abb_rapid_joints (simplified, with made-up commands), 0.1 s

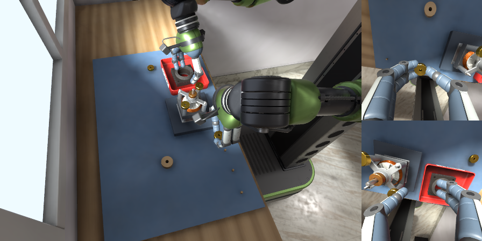R joints -10 5 97 42 -105 91, 468 -84 125, 0 1 -100, 33 -95 -1, 58, tips 0 -37 145, 12 38 147, -12 38 147. L joints 0 -3 109 41 -99 104, 445 151 136, 0 0 -100, 9 -100 0, 12, tips 0 15 144, 12 -15 146, -12 -14 145. Torso joints 700. Base. Camera 630 396 637, -16 -51 -84, -97 24 4
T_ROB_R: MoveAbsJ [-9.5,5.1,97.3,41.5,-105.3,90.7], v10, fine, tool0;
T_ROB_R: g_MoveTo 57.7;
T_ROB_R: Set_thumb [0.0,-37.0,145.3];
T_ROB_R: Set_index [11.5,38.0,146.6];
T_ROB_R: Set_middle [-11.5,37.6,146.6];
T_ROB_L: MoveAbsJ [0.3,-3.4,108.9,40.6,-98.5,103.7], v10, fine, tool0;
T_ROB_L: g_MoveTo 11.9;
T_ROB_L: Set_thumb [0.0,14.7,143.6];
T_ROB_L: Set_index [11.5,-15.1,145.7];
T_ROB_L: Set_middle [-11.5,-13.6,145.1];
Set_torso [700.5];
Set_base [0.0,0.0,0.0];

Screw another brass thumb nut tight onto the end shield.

T_ROB_R: MoveAbsJ [-12.4,0.2,102.9,41.4,-104.0,93.4], v300, fine, tool0;
T_ROB_R: g_MoveTo 59.8;
T_ROB_R: Set_thumb [0.0,-38.4,145.7];
T_ROB_R: Set_index [11.5,38.3,146.7];
T_ROB_R: Set_middle [-11.5,37.7,146.7];
T_ROB_L: MoveAbsJ [0.4,-3.4,108.8,40.6,-98.5,103.7], v20, fine, tool0;
T_ROB_L: g_MoveTo 0.0;
T_ROB_L: Set_thumb [0.0,-8.5,132.4];
T_ROB_L: Set_index [11.5,6.7,135.7];
T_ROB_L: Set_middle [-11.5,9.1,133.4];
Set_base [-0.2,-0.1,0.0];
